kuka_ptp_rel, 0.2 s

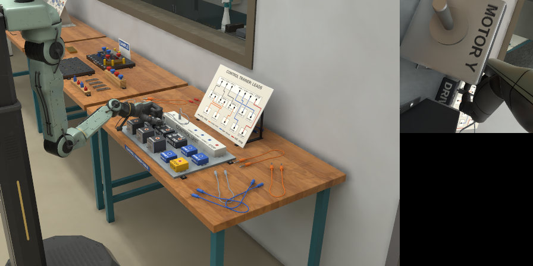R joints -27 -5 107 -49 -43 -26, 623 97 73, 66 -66 -36, 71 71 2, 0, tips 23 43 129, 27 67 132, 8 55 75, -14 52 67. Torso joints 575. Base. Camera -372 -1848 1078, 47 76 -44, 85 -52 1

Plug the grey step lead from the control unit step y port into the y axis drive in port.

PTP_REL {A1 -0.01, A2 -0.06, A3 0.11, A4 0.00, A5 -0.01, A6 -0.01}
GRIP(0.6)
SET_thumb({thumb_x 0.2, thumb_y 1.2, thumb_z 0.0})
SET_index({index_x 0.4, index_y -0.9, index_z -1.0})
